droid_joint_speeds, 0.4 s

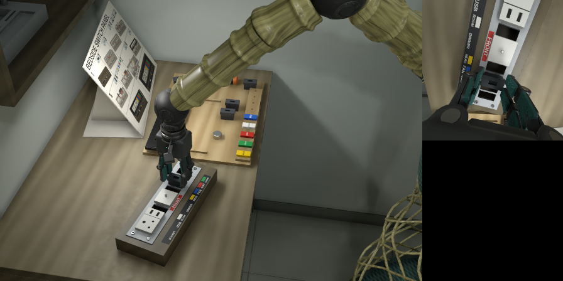R joints 130 -11 -23 99 38 -42 97, 766 -333 866, 0 0 -100, 71 -71 0, 46. Torso joints 583. Base. Camera 1052 649 1868, -28 -70 -65, -93 36 0

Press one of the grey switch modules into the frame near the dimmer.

[-0.05, 0.02, 0.02, -0.01, 0.01, 0.05, -0.01, 0.68, 0.000, 0.000, 0.000, 0.000]
